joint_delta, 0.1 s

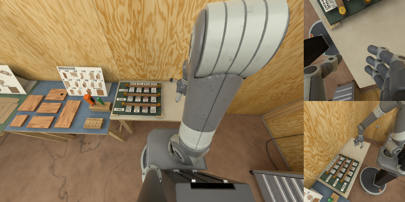R joints -36 13 -46 133 3 45 -6, 431 -49 225, 0 0 -100, 89 -46 0, 60, tips 0 -43 176, 30 40 178, 0 40 178, -30 40 178. Torso joints 866. Base. Camera 7 157 879, 50 1 -87, 1 -100 0

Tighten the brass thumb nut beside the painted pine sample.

done
